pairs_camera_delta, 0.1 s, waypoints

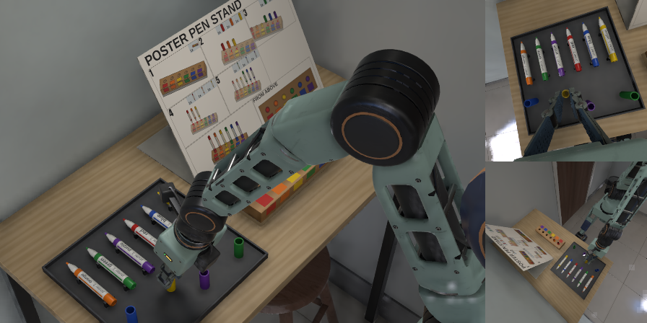R -122 195 1213, -27 49 83, 67 -53 53, 17. Camera 1067, 0 -70 -72

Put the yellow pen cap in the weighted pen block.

position x=+10 y=-21 z=-7 rotation rx=-0.1 ry=+0.1 rz=-0.2 grip=-17
